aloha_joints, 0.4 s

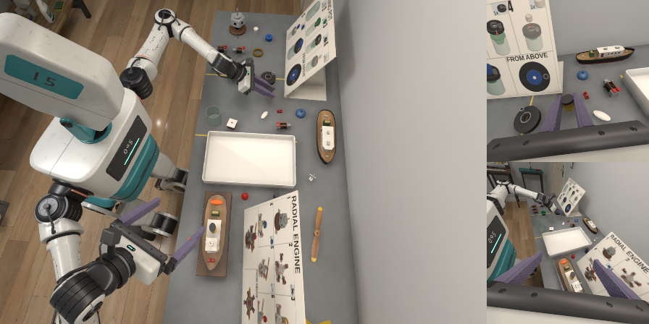R joints 89 49 -29 98 -63 101 -11, 410 -166 348, 20 73 -65, 97 -24 2, 128. L joints 91 98 -94 125 -134 53 58, 496 494 67, 75 23 -62, 29 -96 0, 26. Torso joints 199. Base. Camera 602 -244 1004, -12 38 -92, 95 31 1
[1.583, 1.715, -1.635, 2.174, -2.334, 0.932, 1.017, 0.20, 1.554, 0.855, -0.507, 1.717, -1.094, 1.768, -0.196, 1.00, 0.199, 0.000, 0.000, 0.000]

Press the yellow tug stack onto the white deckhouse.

[1.576, 1.462, -1.577, 1.940, -2.229, 0.893, 0.886, 0.00, 1.553, 0.856, -0.507, 1.717, -1.093, 1.768, -0.197, 1.00, 0.199, 0.000, 0.000, 0.000]
